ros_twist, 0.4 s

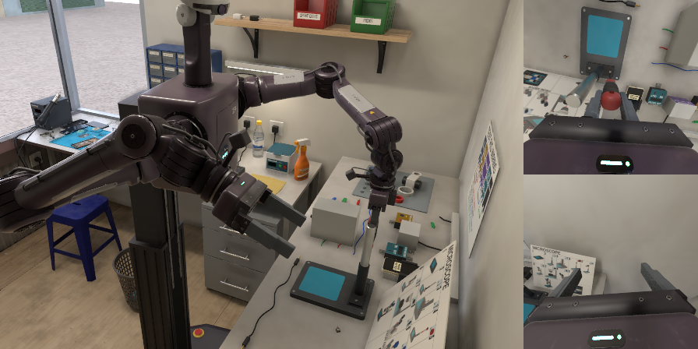R 399 -441 527, 90 -6 -42, 2 -98 19, 110. L 552 75 240, -1 -5 -100, 7 100 -5, 31. Base. Camera 485 -969 904, -22 86 -46, 96 27 3

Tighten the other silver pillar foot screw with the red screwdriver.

right_twist: {linear: {x: 0.000, y: 0.000, z: 0.000}, angular: {x: 0.00, y: 0.00, z: 0.00}}
right_gripper: {position: 0.110}
left_twist: {linear: {x: 0.000, y: -0.005, z: -0.046}, angular: {x: -0.02, y: -0.11, z: -1.92}}
left_gripper: {position: 0.022}
cmd_vel: {linear: {x: 0.000, y: 0.000}, angular: {z: 0.000}}
